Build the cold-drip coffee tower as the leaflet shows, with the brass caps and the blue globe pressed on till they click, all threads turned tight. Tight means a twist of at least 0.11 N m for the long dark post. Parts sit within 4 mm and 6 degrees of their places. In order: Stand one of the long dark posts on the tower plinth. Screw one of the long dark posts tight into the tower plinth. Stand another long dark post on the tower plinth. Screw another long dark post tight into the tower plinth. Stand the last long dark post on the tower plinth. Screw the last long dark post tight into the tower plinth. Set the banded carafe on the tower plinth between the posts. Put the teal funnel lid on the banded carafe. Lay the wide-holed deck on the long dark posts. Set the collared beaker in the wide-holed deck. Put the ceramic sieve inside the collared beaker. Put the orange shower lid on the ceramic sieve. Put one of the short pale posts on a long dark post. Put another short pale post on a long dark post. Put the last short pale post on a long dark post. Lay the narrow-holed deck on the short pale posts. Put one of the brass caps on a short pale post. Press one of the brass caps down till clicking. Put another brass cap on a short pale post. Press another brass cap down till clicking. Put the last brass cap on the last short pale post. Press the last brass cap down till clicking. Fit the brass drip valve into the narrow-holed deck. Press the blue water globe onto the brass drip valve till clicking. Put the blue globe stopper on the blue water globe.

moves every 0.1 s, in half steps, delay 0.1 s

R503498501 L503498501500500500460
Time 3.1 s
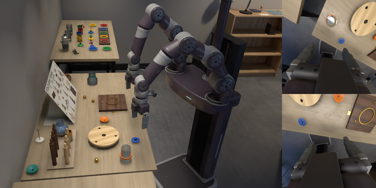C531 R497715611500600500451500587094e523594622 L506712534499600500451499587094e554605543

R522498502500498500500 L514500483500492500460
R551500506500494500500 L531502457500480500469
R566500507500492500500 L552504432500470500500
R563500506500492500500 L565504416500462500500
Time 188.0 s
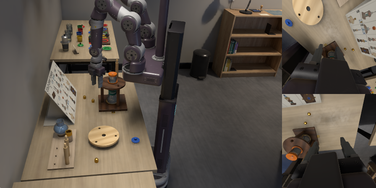C531 R427698716500600500478500598074e467585704 L441706609500600501420499560042e456581605

L460528392
L459528390
Re498500501 L459528390e483536420
L461528389498500501500
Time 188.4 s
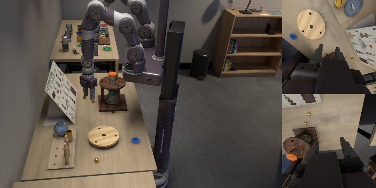C531 R427698716500600500478500598074e467585704 L433712588500600501420500560042e447587587

L461528389
L459530390
L459530390
L461530389
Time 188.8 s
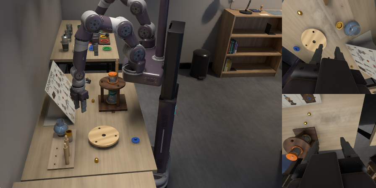C531 R427697716500600500478500598074e467585704 L423719562500600501420499560042e444596571

L463528392
L462528395
L467524408
L475518431
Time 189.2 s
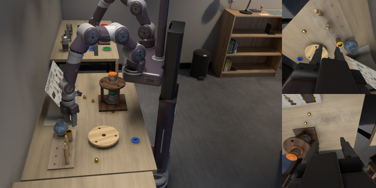C531 R427698716500600500478500598074e467585704 L414726538500600501420499560042e442607557

L486510458
L495504482
hold
hold
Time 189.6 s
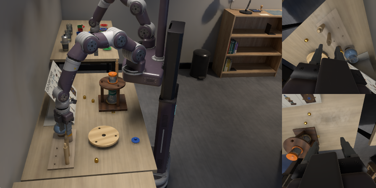C531 R427698716501600500478500598074e467585704 L410729528500600501420500560042e442613552

hold
hold
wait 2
L502496503
hold
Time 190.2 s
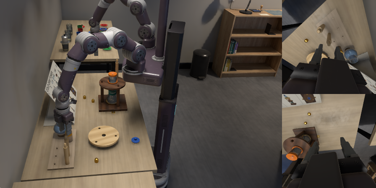C531 R427698716501600500478500598074e467585704 L410729528500600500420500560042e441613552

hold
hold
L502524499
L501548497
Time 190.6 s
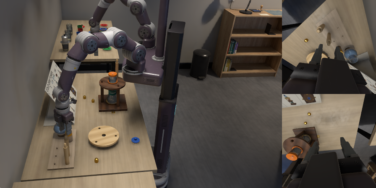C531 R427698716501600500478500598074e467585704 L410729528499600500420500560042e441613552

L501560497
L502560499
L503556501
L502550503
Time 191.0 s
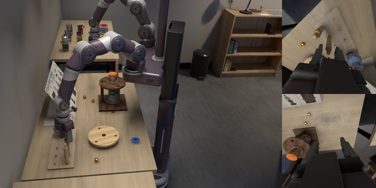C531 R427698716501600500478500598074e467585704 L410743528500600500420500560042e439624550

L501538502
L503524501501500502470
L503512501
hold
